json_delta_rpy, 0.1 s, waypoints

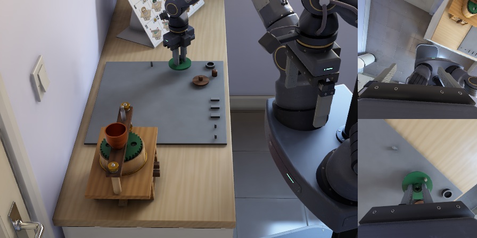R 304 -613 62, 0 -1 -100, -88 -47 1, 23. L 267 218 493, 0 0 -100, 0 -100 0, 110. Base. Camera 653 864 1070, -17 -74 -65, -97 25 -4

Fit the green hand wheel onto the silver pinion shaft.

{"right": {"position": {"x": 42.6, "y": 72.9, "z": 55.4}, "rotation": {"roll": 0.5, "pitch": -0.1, "yaw": 0.5}, "grip": 0.00}, "left": {"position": {"x": 0.2, "y": 0.9, "z": -0.2}, "rotation": {"roll": -0.1, "pitch": 0.0, "yaw": 0.0}}, "base": {"forward": 0.9, "left": 0.1, "turn_left": 0.0}}
